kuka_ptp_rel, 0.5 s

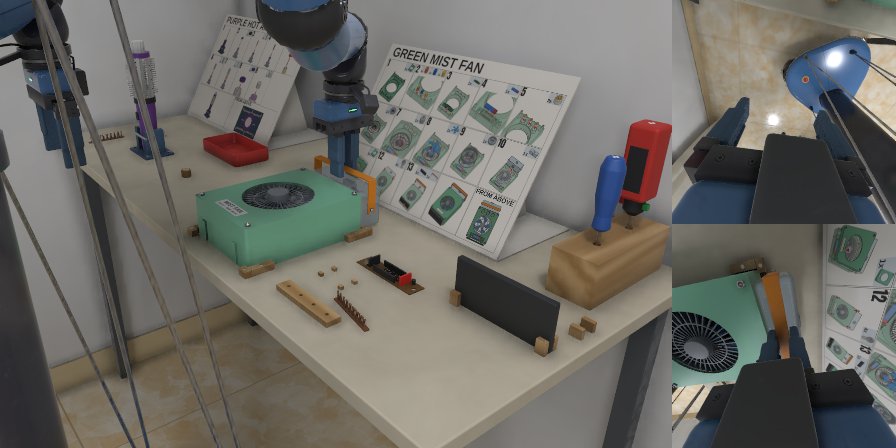R joints -12 22 61 0 -83 -46, 553 -113 90, 1 0 -100, 85 -52 0, 17. L joints 4 -26 127 0 -101 -35, 274 229 167, 0 0 -100, -52 -85 0, 94. Torso joints 805. Base. Camera -393 -468 451, 84 33 -42, 36 -93 0

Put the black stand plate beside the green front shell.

R: PTP_REL {A1 0.00, A2 -0.89, A3 4.46, A4 -0.02, A5 -3.53, A6 0.00}
R: GRIP(29.8)
L: PTP_REL {A1 0.06, A2 -0.14, A3 0.09, A4 0.01, A5 0.10, A6 -0.06}
